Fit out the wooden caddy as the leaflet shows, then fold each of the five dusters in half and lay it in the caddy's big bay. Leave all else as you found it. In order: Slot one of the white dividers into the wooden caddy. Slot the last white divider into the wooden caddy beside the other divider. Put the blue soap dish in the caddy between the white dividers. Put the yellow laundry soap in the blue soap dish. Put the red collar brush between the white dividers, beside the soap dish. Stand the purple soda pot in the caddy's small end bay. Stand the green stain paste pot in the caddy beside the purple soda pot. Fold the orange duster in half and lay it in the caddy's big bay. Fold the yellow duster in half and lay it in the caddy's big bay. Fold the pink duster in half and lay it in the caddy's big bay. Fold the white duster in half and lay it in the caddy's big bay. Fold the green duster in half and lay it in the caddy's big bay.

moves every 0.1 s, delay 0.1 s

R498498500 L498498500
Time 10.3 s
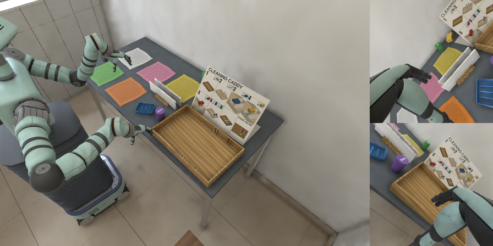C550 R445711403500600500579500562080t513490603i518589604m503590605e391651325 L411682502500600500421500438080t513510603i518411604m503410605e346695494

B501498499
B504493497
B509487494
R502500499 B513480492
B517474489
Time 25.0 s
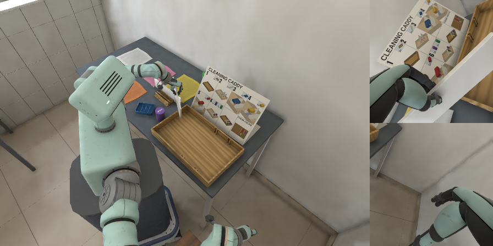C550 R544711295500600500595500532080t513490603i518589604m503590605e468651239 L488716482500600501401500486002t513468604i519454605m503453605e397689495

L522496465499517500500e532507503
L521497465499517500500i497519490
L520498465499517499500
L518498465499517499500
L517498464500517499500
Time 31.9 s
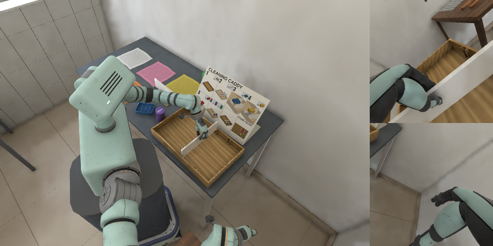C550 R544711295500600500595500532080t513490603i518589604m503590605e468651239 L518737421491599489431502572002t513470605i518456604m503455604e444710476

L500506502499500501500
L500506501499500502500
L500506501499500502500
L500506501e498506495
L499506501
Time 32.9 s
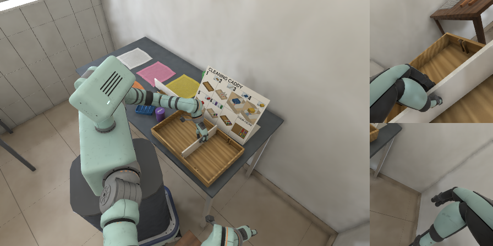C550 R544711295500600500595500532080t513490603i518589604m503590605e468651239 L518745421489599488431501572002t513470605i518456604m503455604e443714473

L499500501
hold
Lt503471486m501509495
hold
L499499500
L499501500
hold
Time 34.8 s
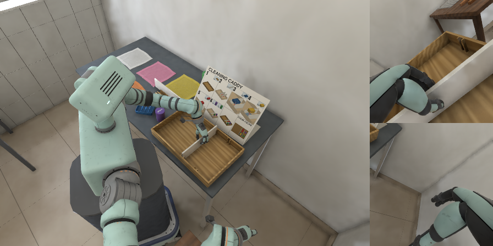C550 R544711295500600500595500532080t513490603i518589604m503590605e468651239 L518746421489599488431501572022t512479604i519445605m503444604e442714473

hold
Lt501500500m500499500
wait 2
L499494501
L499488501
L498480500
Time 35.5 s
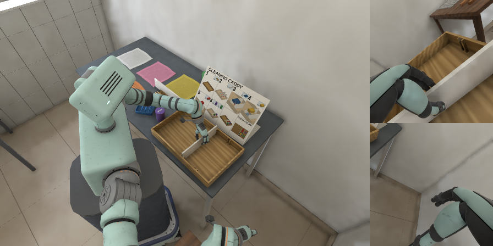C550 R544711295500600500595500532080t513490603i518589604m503590605e468651239 L518745421489599488431501572026t513480604i518441606m503441605e443713474

L498474501
L498470503499499500500
L497470505500498500500
L494474515501494500500e495488513
L490479526502489499500e484490516
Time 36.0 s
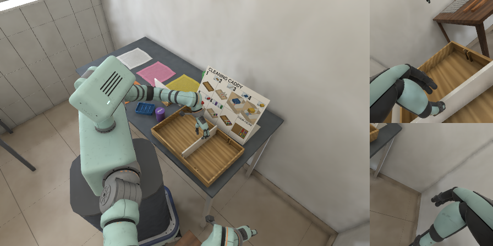C550 R544711295500600500595500532080t513490603i518589604m503590605e468651239 L518730423489599488428501570026t513480604i518441606m503441605e444706480

L486485533503486499500e476490518
L484490537503485499500e472491518
L484491539503484499500e470490517
L485492539503484499500e470489515
L485492538503484499500e471488513
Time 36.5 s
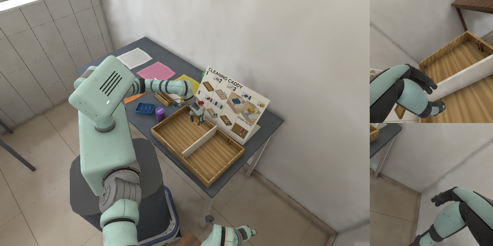C550 R544711295500600500595500532080t513490603i518589604m503590605e468651239 L510724443495599491412500547026t513480604i518441606m503441605e428700490

L484492538504484500500e472487512
L484492539504484500500e471487510
L483493539503483499500e471487508
L482494538503483499500e470488506
L481496538503484500500e472488504
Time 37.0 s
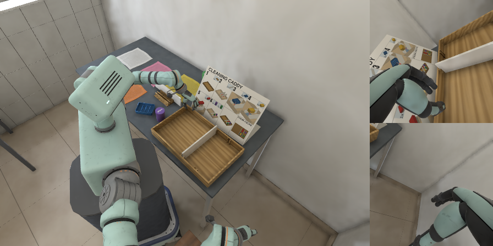C550 R544711295500600500595500532080t513490603i518589604m503590605e468651239 L502720464499600496401499517026t513480604i518441606m503441605e411693495

L481496538503484500500e472488502
L480498538502483500500e472490500
L479499539502483500500e474493498
L478500538502483500500
L477501538501483500500
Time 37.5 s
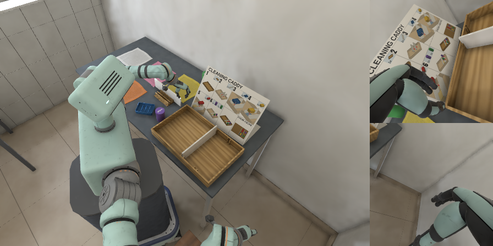C550 R544711295500600500595500532080t513490603i518589604m503590605e468651239 L492719486500600499401500485026t513480604i518441606m503441605e396688495

L476502538501483500500
L475504538501483500500
L475504538500483500500e481502492
L475504538500483501500e484504492
L475505537501483501500
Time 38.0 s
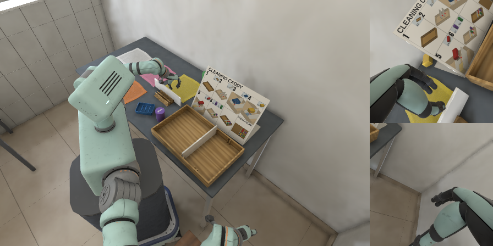C550 R544711295500600500595500532080t513490603i518589604m503590605e468651239 L479721507501600499411500454026t513480604i518441606m503441605e384687491

L477505533501485501500
L480506529500487500500
L486510522500490500500
L490515514501493501500
L494518508501496500500
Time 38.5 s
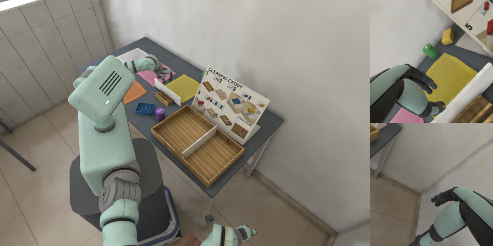C550 R544711295500600500595500532080t513490603i518589604m503590605e468651239 L469726523500600499425500434026t513480604i518441606m503441605e380689488

L497519503500498500500
L499520501
L500520500
L499520500
L499519499
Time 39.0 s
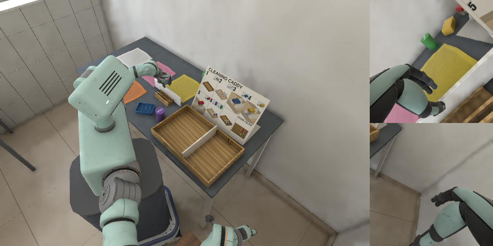C550 R544711295500600500595500532080t513490603i518589604m503590605e468651239 L468738525500600499427499432026t513480604i518441606m503441605e381696485

L499515499
L500510500
L500504500
hold
hold
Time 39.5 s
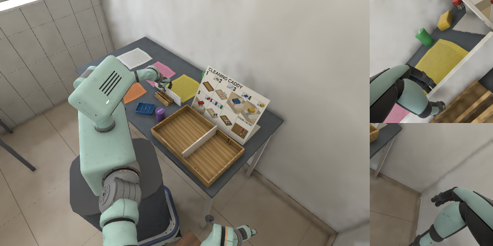C550 R544711295500600500595500532080t513490603i518589604m503590605e468651239 L468744525500600500427500432026t513480604i518441606m503441605e381699484

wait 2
Lt500496500i500507499m500505500
hold
Lm500505500
Lt500497500i500504500m500505500
Lt500497500i500504500m500505500
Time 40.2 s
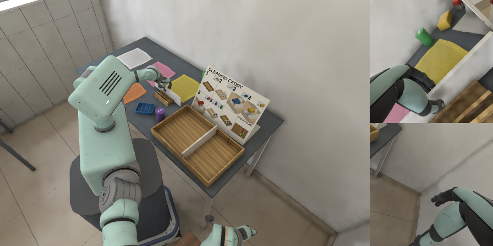C550 R544711295500600500595500532080t513490603i518589604m503590605e468651239 L468744525500600500427500432016t513476604i518448605m503447605e381699484

Lt500497500m500505500
Lt500497500i500504500m500505500
Lt500496500i500504500m500505500
Li500504500m500505500
Lt499496500i500505500m500505500
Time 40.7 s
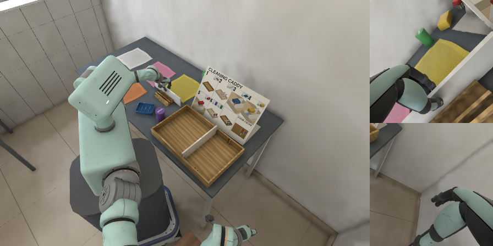C550 R544711295500600500595500532080t513490603i518589604m503590605e468651239 L468744525500600500427500432006t513473604i518454605m503454606e381699484

Lt500499500i500502500m500501499
Lt501488496i499506497m500504497
Lt502477490i499512493m501507495
Lt503471486i499517491m501509495
Lt503473487
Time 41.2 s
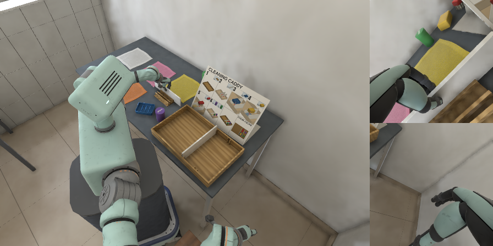C550 R544711295500600500595500532080t513490603i518589604m503590605e468651239 L468744525500600500427500432002t513470604i518455605m504455605e381699484

Lm500510495
Li499518491
hold
hold
hold
hold
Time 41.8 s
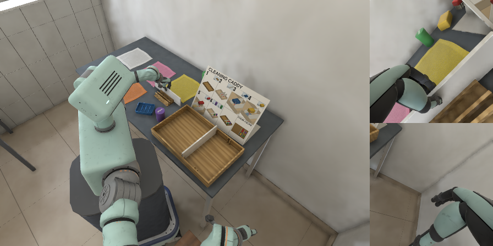C550 R544711295500600500595500532080t513490603i518589604m503590605e468651239 L468744525500600500427500432002t513470604i519456605m503455605e381699484

L499498499
hold
hold
L500493499
L500488499
L499485499
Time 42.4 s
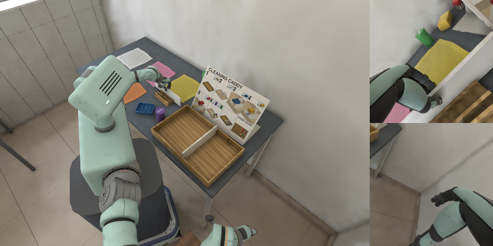C550 R544711295500600500595500532080t513490603i518589604m503590605e468651239 L468743525500600500427500432002t513470604i519456605m503455605e381698484

L499483499
L499482499
L499480500e499494503
L499475500e499491505
L500470500
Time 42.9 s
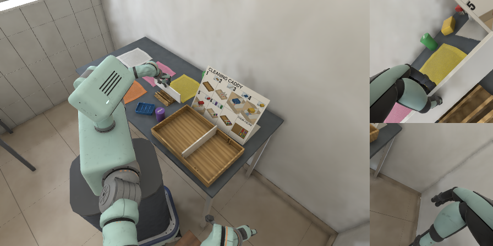C550 R544711295500600500595500532080t513490603i518589604m503590605e468651239 L468733525500600500427500432002t513470604i519456605m503455605e380693487

L500468499
L501467497500501500500
L505471490500504500500
L511478481500508500500
L517487471500512500500
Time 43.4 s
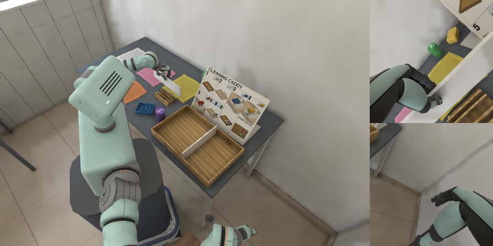C550 R544711295500600500595500532080t513490603i518589604m503590605e468651239 L470718521500600500424500435002t513470604i519456605m503455605e381684491

L521494464500515500500
L523497461500516500500e512502505
L523497460499517500500
L523497460499517500500
L524498460500517499500
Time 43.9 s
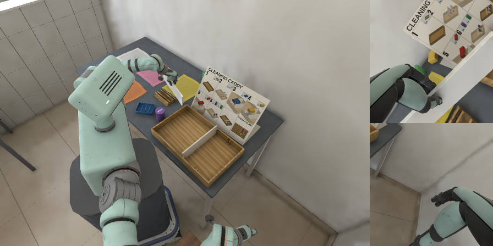C550 R544711295500600500595500532080t513490603i518589604m503590605e468650239 L482715501499600500408499460002t513470604i519456605m503455605e389683495

L524498459499517499500e524505506
L524497459499517499500e527508505
L524497458499517499500e530508504
L524498458500517500500e533510503
L524498457500517500500e536512501
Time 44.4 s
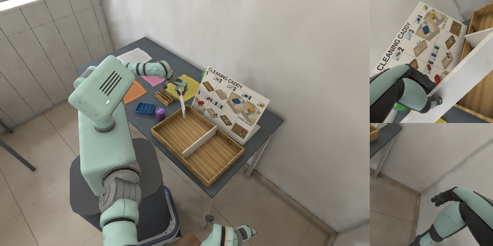C550 R544711295500600500595500532080t513490603i518589604m503590605e468650239 L495715479500600501400500491002t513470604i519456605m503455605e405686497

L523498457499516499500e537513498
L523498457499516499500e538514495
L523499457500516499500e540514493
L523499457500515499500e541513490
L523499456500515499500e542513487
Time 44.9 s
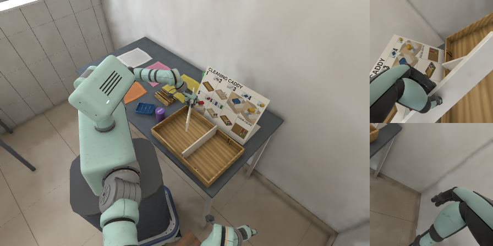C550 R544711295500600500595500532080t513490603i518589604m503590605e468651239 L508716455500600501402500521002t513470604i519456605m503455605e426693494

L522499456500514499500e541512484
L522500457500514499500
L522500457500514499500
L522500457500514499500
L521500457500514499500
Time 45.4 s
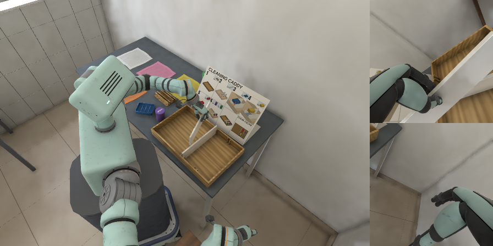C550 R544711295500600500595500532080t513490603i518589604m503590605e468651239 L521716431501600502411500547002t513470604i519456605m503455605e449697484

L521499457500514499500t504473487i498518490m502511494e536506472
L521499459500513499500
L519500462500512499500
L515503469500510499500i499517491m497509496
L511507476500508499500
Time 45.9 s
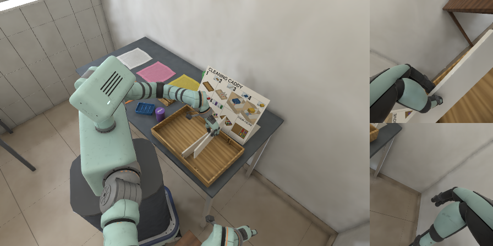C550 R544711295500600500595500532080t513490603i518589604m503590605e468651239 L532717409502600503426499567002t514470604i517456605m508455605e466698470

L507512485499505499500
L503516492499503499500
L500518497
L499518500500500500500
L499515501t504473487m500510495
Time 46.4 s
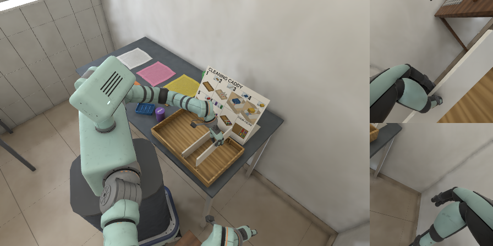C550 R544711295500600500595500532080t513490603i518589604m503590605e468651239 L535726402502600502431500572002t513470604i518456605m504455605e466703465

L499510500
L498504500
hold
L499498501
hold
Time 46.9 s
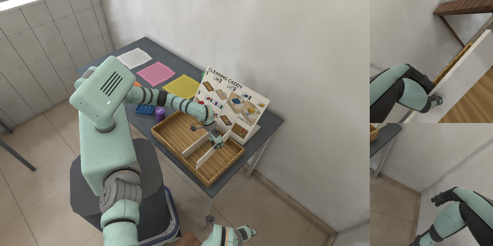C550 R544711295500600500595500532080t513490603i518589604m503590605e468651239 L535731402502600502431500572002t513470604i518456605m504456605e465704464

hold
hold
Le499503497
L498498501
hold
L499499501
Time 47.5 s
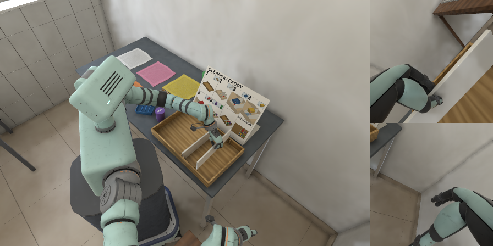C550 R544711295500600500595500532080t513490603i518589604m503590605e468651239 L535730402502600502430500572002t513470604i518456605m504456605e464705463

hold
hold
L498497501500501499500
L498497500501503498500
L498497500501504497500
L498497500501503497500
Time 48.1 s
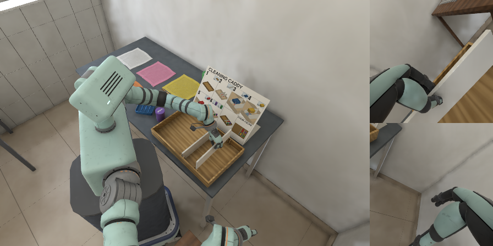C550 R544711295500600500595500532080t513490603i518589604m503590605e468651239 L535730402505600503433501574002t513470604i518456605m504456605e464705464

L499499500500502498500
L499501500500502499500
L499503501
L498504501
L498504500
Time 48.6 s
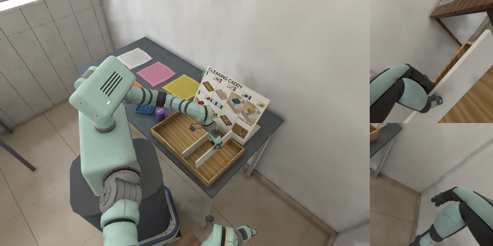C550 R544711295500600500595500532080t513490603i518589604m503590605e468651239 L535732402507600504435502576002t513470604i518456605m504456605e463706464

L497503499
L498503499
L499504500
L499504501499500501500
L499504501
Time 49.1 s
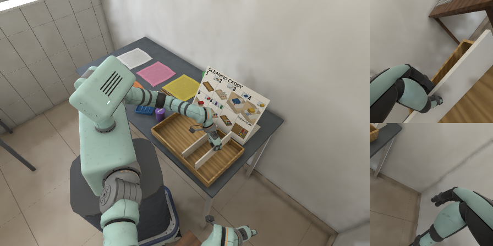C550 R544711295500600500595500532080t513490603i518589604m503590605e468651239 L535735402506600503435502576002t513470604i518456605m504456605e462707463

hold
hold
hold
L499501501499500501500
L500505502
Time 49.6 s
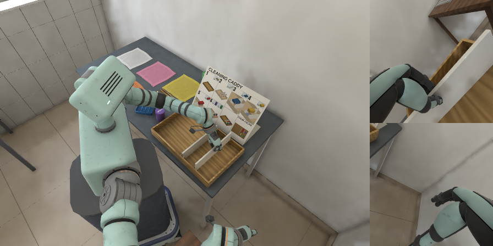C550 R544711295500600500595500532080t513490603i518589604m503590605e468651239 L535736402505600502435502576002t513470604i518456605m504456605e462708463

L500506502498500501500
L500506502498500502500
L500506502
L499507501
L499507500
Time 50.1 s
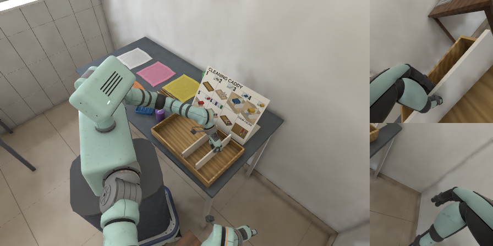C550 R544711295500600500595500532080t513490603i518589604m503590605e468651239 L536741403503600500435502576002t513470604i518456605m504456605e461709462

L499506500
L498506501
L498505501
L499502500
hold
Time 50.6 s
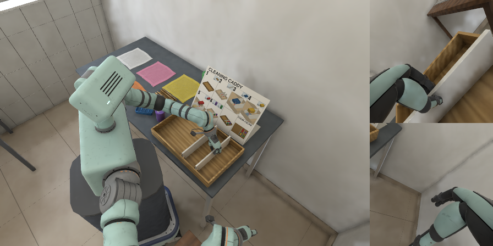C550 R544711295500600500595500532080t513490603i518589604m503590605e468651239 L536744403503600500435502576002t513470604i518456605m504456605e460710461

hold
Lt503479492i499513494m500508496
Lt501493498i500504499m500503499
Lt500501500i500499500m500499500
Lt500501500m500498500
Lt500501500i500498500m500498500
Lt500501500i500498500m500497500
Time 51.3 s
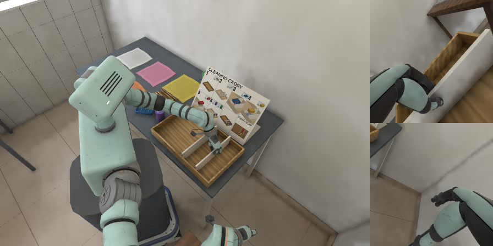C550 R544711295500600500595500532080t513490603i518589604m503590605e468651239 L536745403503600500435502576006t513473604i518454605m503454606e460711461

Lt500505500i500493500m501493500
Lt500509500i500490500m500489500
Lt500507500
Lt500503500i500494500
hold
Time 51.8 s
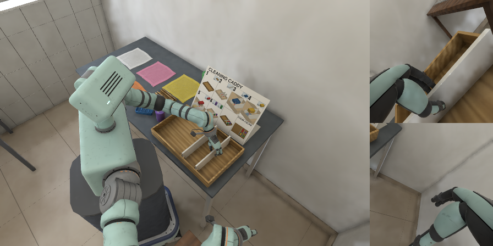C550 R544711295500600500595500532080t513490603i518589604m503590605e468651239 L536745403503600500435502576024t513480604i518444605m503443606e460711461

hold
Lt499499500
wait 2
L499493501
L499487501
L499480501
L498474501
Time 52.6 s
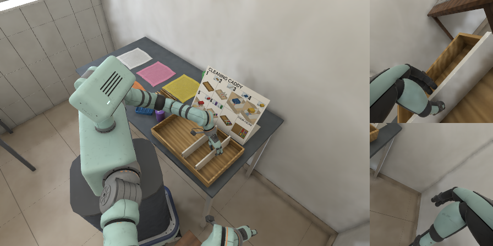C550 R544711295500600500595500532080t513490603i518589604m503590605e468651239 L536741403503600500435502576024t512479604i518442605m503442606e462709462

L497469502500499500500
L495468505
L487474515500497500500e495492515
L478483525500495501500e483497521
L471490532499493501500
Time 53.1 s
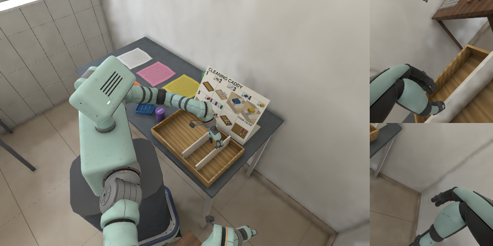C550 R544711295500600500595500532080t513490603i518589604m503590605e468651239 L532727407503600501432502574024t512479604i518442605m503442606e460704470

L468494536499492501500
L466496538500492501500
L466497539500492501500
L466497539500492502500e457494524
L466498538500492502500
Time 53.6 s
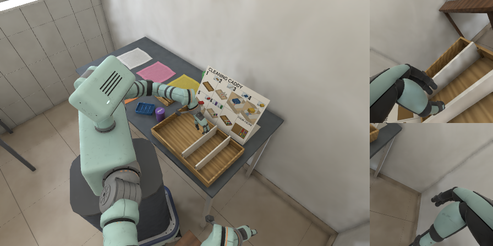C550 R544711295500600500595500532080t513490603i518589604m503590605e468651239 L515724427502600500422502562024t512479604i518442605m503442606e438701486

L466498538500492501500
L465498538500492501500
L464499538500492501500e449484513
L464500537500492501500e448484508
L463501536500492501500e448481504
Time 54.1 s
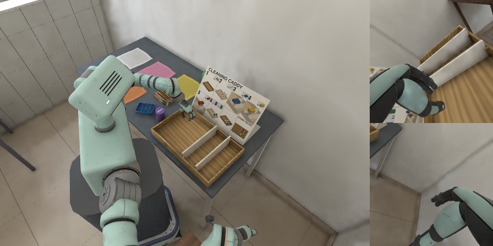C550 R544711295500600500595500532080t513490603i518589604m503590605e468651239 L496723448501600500413501550024t512479604i518442605m503442606e410693495

L462502534500492501500e446480500
L462503534500492501500e447481495
L461504533501493501500e449484489
L460505533501493501500e450489483
L460506532500493501500e453494478
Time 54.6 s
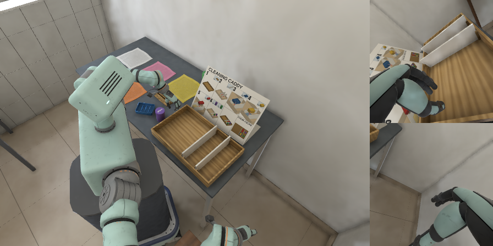C550 R544711295500600500595500532080t513490603i518589604m503590605e468650239 L475725467500600500407501537024t512479604i518442605m503442606e380685490

L460506532500493500500e456496475
L460506532501493501500e459499473
L461506530501493501500e467499474
L465507528501493501500e473499476
L471511523501495501500
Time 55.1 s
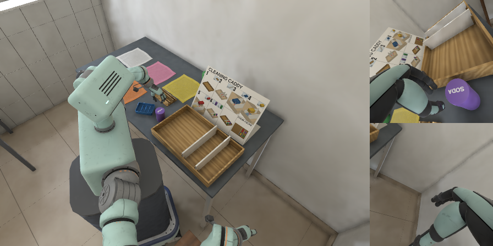C550 R544711295500600500595500532080t513490603i518589604m503590605e468651239 L454728484501600499403501524024t512479604i518442605m503442606e360684476

L478515517501496501500
L486519511
L492521506500499500500
L497522503500499500500
L499523501
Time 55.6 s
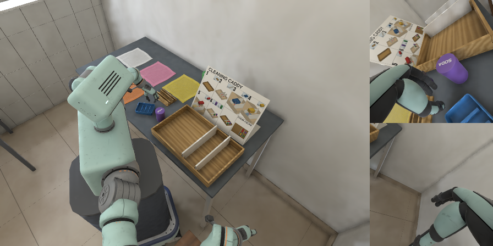C550 R544711295500600500595500532080t513490603i518589604m503590605e468650239 L446739491500600500402501519024t512479604i518442605m503442606e357690470

L500523500
L500523500
L500522500
L499521500e505516492
L499517500
